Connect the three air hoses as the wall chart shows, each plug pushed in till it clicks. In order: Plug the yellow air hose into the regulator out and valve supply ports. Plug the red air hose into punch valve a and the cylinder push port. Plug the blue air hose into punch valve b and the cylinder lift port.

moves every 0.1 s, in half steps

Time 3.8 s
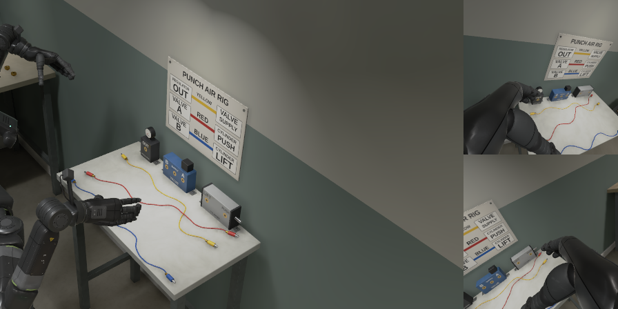C536 R452770559516550585599494485096t515488623i521606624m504606625r487607622l472604602e391816493 L378753695548566442423499436096t515512623i521394624m504394625r487393622l472396602e296789721

R496498499 L496498499
B501497499
B503488498
R500498500 B506476496
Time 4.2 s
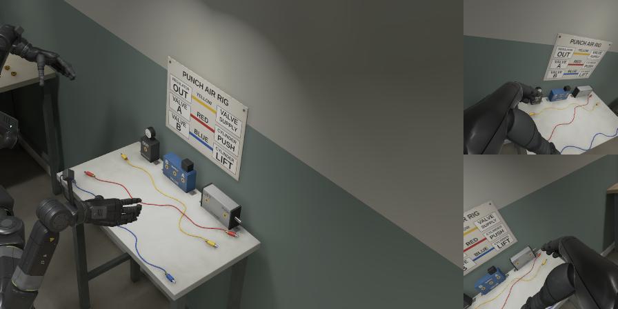C536 R453769558516550585599494485096t515488623i521606624m504606625r487607622l472604602e392816491 L380753694548565441423499436096t515512623i521394624m504394625r487393622l472396602e299789721

L506498495 B508463494
B510453492
B512445491
B514440490
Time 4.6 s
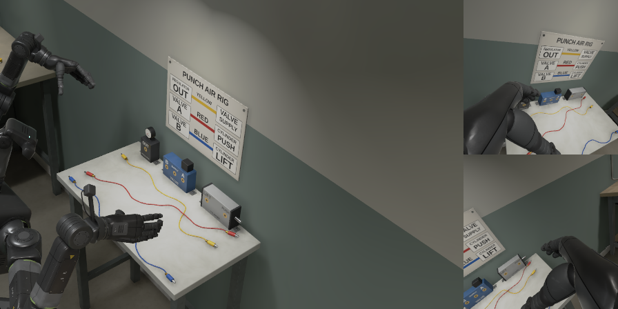C536 R471770543518550585598494482096t515488623i521606624m504606625r487607622l472604602e406816480 L401753680546566440421499438096t515512623i521394624m504394625r487393622l472396602e317789711

B515436489
B514437489
B514437489
B513442490
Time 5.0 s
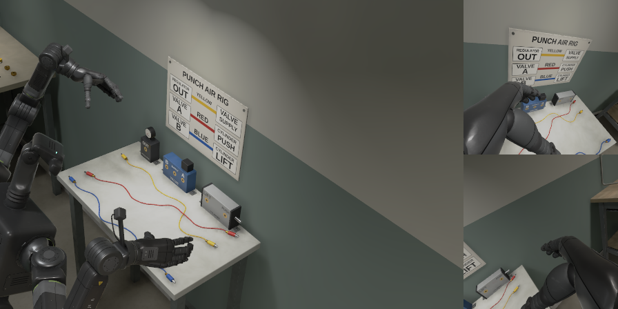C536 R493770522521550584598495479096t515488623i521606624m504606625r487607622l472604602e426816462 L427753662544566439419499441096t515512623i521394624m504394625r487393622l472396602e344789695

B512448491
B509458493
B507469495
B504481496
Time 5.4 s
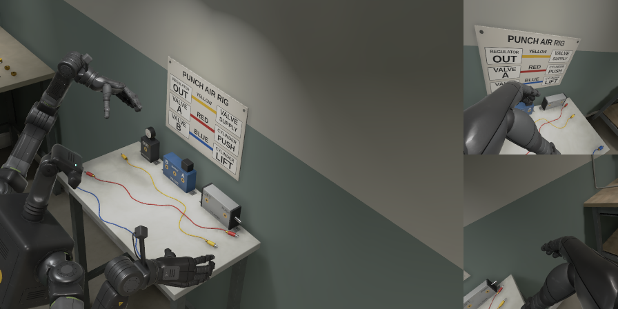C536 R506770510522550584597494478096t515488623i521606624m504606625r487607622l472604602e439815449 L443753650543566438418499442096t515512623i521394624m504394625r487393622l472396602e362789685

hold
R496496501
hold
hold
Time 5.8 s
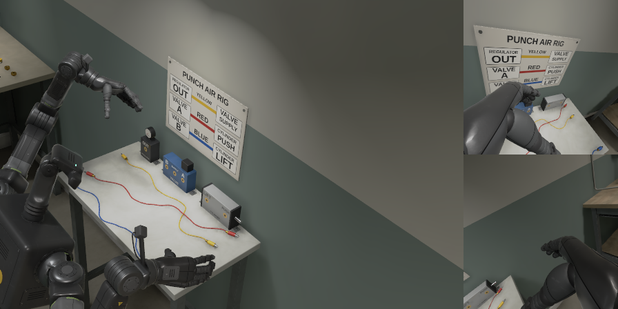C536 R506770509522550584597494477096t515488623i521606624m504606625r487607622l472604602e440815448 L443753651543566438418499442096t515512623i521394624m504394625r487393622l472396602e364789683

hold
hold
hold
hold
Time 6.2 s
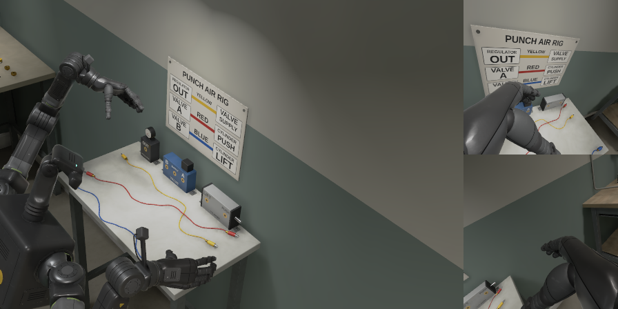C536 R506770509522550584597494477096t515488623i521606624m504606625r487607622l472604602e440816448 L444753650543566438418499443096t515512623i521394624m504394625r487393622l472396602e365789683

hold
hold
hold
R496492499 L494492499
R493480496500500498500e495484495 L493480496500500498500e508490493
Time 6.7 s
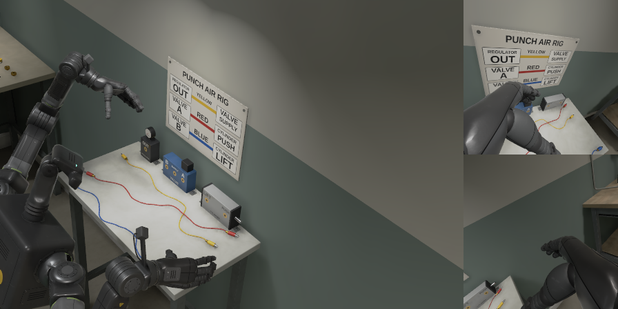C536 R506769509522550584597494477096t515488623i521606624m504606625r487607622l472604602e440815448 L443753650543566438418499443096t515512623i521394624m504394625r487393622l472396602e365789683

R491466496e488468489 L489462494e510476490
R489452494502500498500e485450484 L489448494502500498500e507462485
R491444496e489440485 L491442494e506452481
R494436499e495434487 L494438499e507448479
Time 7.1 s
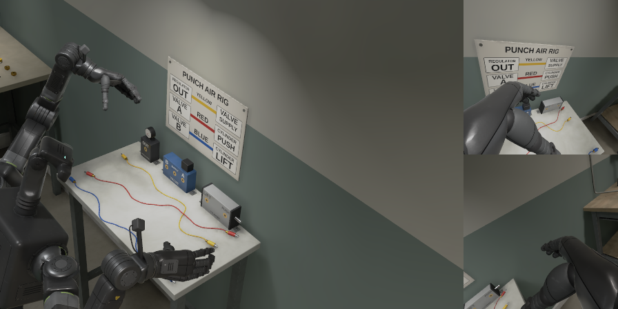C536 R505760508523549584597494477096t515488623i521606624m504606625r487607622l472604602e438807445 L442742648543566439418501443096t515512623i521394624m504394625r487393622l472396602e366782680

R498440502e495434487 L498442502e504450480
R500442502e493436486 L498444502e500450482
R498448502e491442486 L498450502e496452483
R498450500e492444488 L498452502e495454485
